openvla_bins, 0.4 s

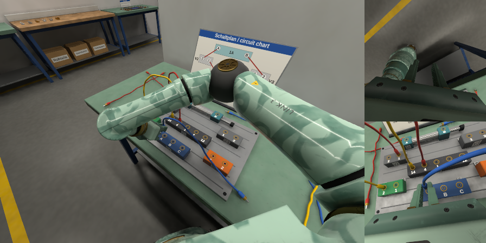R -79 23 516, 43 9 90, 78 46 -42, 13. L -454 162 284, 1 67 74, -10 -74 67, 34. Base. Head -15 47. Camera 496, 0 -68 -74

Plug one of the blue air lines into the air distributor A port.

128 131 129 128 128 128 0 128 128 128 128 128 128 78 128 128 128 128 128
